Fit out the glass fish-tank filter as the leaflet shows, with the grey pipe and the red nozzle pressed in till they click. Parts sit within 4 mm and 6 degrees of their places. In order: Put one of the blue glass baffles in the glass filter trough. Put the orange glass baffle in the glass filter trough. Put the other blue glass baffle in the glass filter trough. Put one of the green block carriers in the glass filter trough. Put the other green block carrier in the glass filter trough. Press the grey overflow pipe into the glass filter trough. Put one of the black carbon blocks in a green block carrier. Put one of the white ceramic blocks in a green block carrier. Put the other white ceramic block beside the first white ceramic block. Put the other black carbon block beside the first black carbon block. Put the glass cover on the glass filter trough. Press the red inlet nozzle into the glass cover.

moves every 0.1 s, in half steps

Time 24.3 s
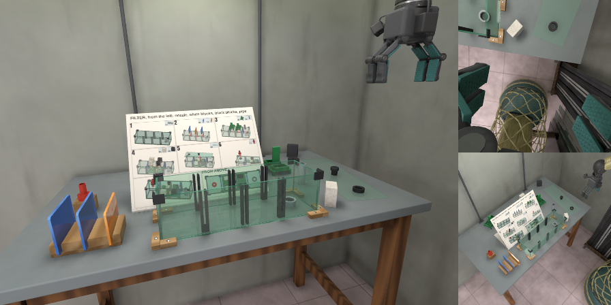C516 R600504389499600500599501514112e680384325

hold
B500500503
B500500509
B500500518
B500500527
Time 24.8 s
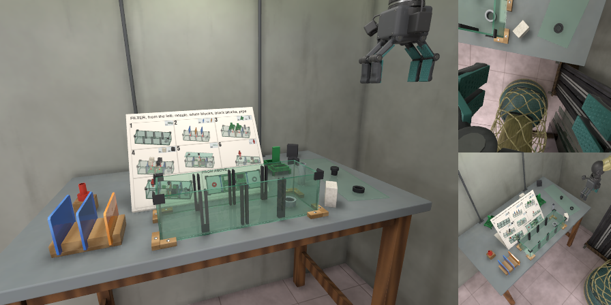C516 R594504387499600500598501518112e678384327

R497500499 B500500536
R497500499 B500500544
R497500499 B500500551
R497500499 B500500558
B500500565
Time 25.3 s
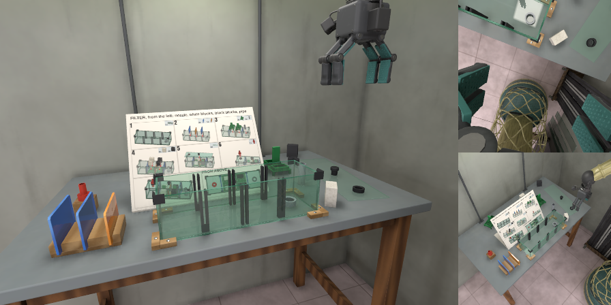C516 R565504377499600500593501536112e660384333

B500500570
R499500498 B500500574
B500500576
R499498498 B500500578
R499498498 B500500580
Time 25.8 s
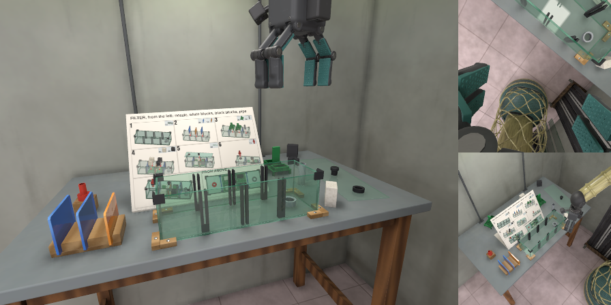C516 R526504350500600500579500562112e631384335

B500500580
B500500579
B500500577
B500500574
B500500570
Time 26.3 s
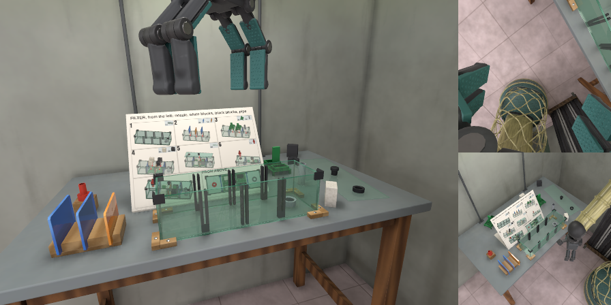C516 R497504313500600500557500582112e601384329

B500500564
B500500559
B500500552
R501500502 B500500544
B500500536
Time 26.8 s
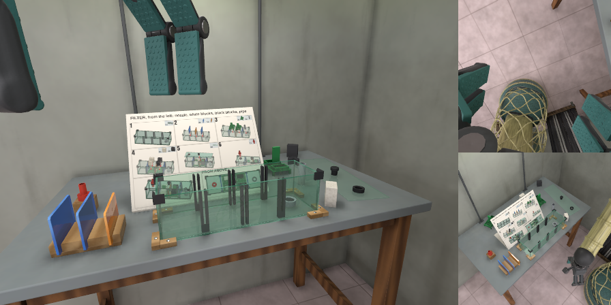C516 R484504283500600500540500592112e581384320

B500500528
B500500520
R501500502 B500500510
R502500503 B504500503
B514500500
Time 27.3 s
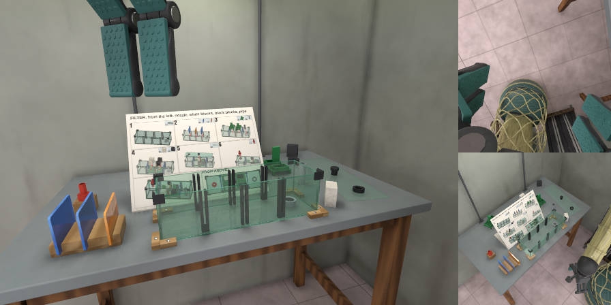C516 R481504276499600500535500594112e575384317

B527500499
B540500499
B550500499
B556500499
B556500500
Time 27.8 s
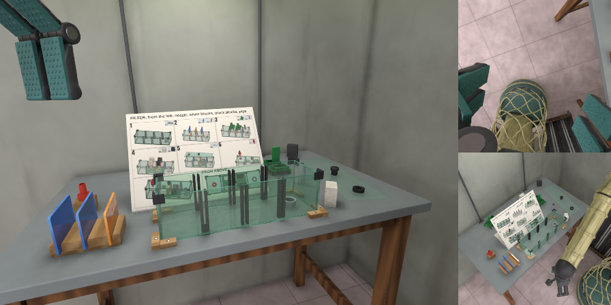C516 R457504286500600500535501594112e554384325

B553500500
B546500500
B535500500
B522500500
hold
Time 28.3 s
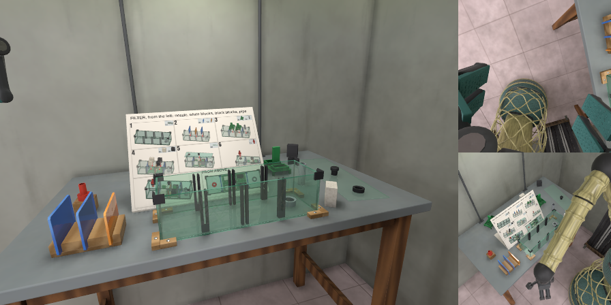C516 R438505292500600499535501594112e533384332

hold
hold
hold
hold
hold
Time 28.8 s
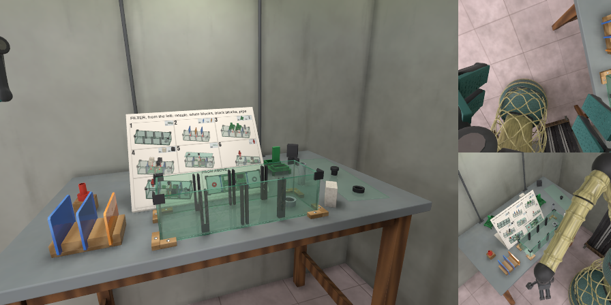C516 R439505292500600500535501594112e533384332

hold
R497496511500508500460
R493498527500518500460
R486512552500526500460
R481528575500530500460
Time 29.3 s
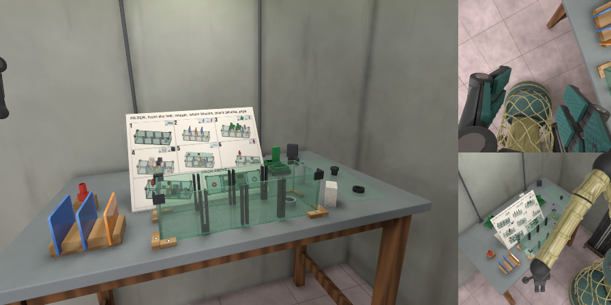C516 R437506300500600500549501587067e533384333

R477540585500530500467
R476546587500528500500e477520525
R478548586502526499500e475522528
R479548584503524501500e473524525
R479552584501524502500
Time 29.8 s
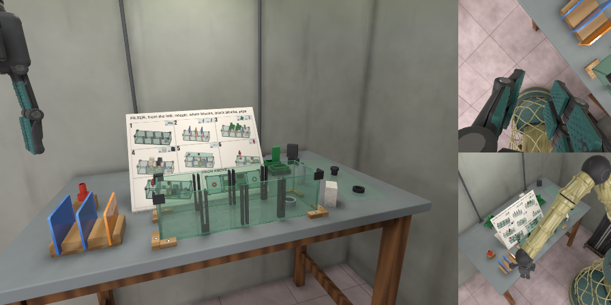C516 R431519324500600500570500572038e527390340

R479552584501524502500
R480552581502522499500
R479554579503522501500
R479556579501524502500
R480556581501524502500
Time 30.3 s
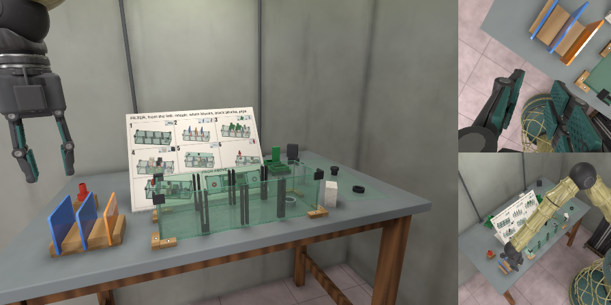C516 R425535347500600499584500554038e518399347

R480556581501524502500e468542532
R479558576500526500500e468544532
R481558571500526500500e466544524
R483554563503526501500e469540518
R489542541503522501500
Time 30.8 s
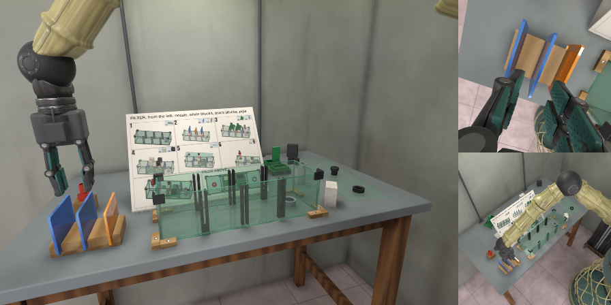C516 R419550367501600500595500532038e509411355

R495526519501516502500
hold
R502502499
hold
hold
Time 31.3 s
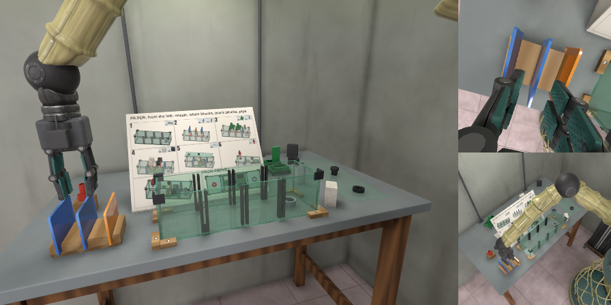C516 R419553369500600500596500527038e507414356

hold
hold
R499498498
R498498497
R499498498
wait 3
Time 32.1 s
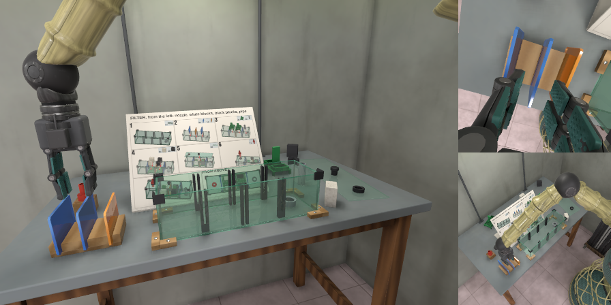C516 R419552368500600500596500527038e507414355

R500516507
R500534516
R500546516500502500500
R500546512
R501540506
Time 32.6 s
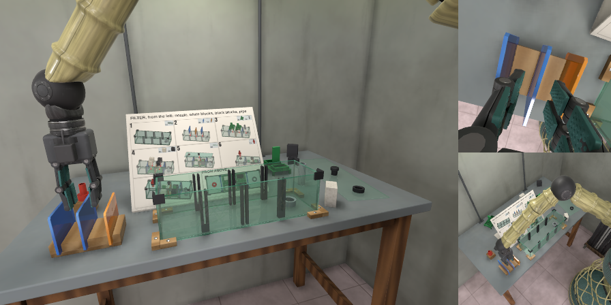C516 R419562371500600500596500526038e503419357

R499530503
R500518500
hold
hold
R500498500500500500462
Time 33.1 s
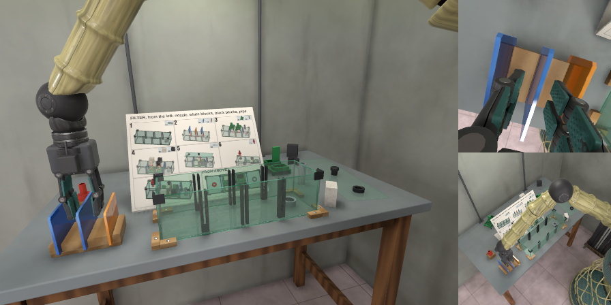C516 R419566372500600500596500526038e501422358

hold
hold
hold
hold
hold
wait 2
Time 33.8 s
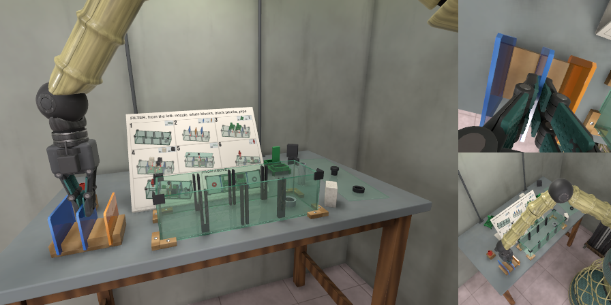C516 R419566372500600500596500526005e501422358

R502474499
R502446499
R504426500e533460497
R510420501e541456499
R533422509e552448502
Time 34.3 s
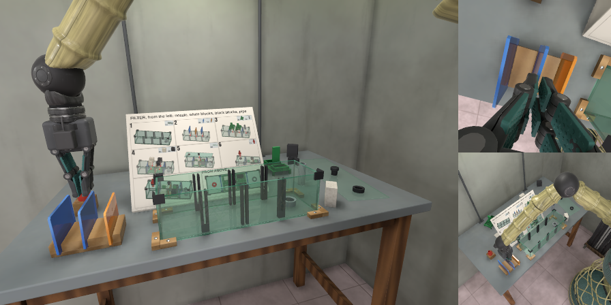C516 R420551372499600500596501526000e508413357

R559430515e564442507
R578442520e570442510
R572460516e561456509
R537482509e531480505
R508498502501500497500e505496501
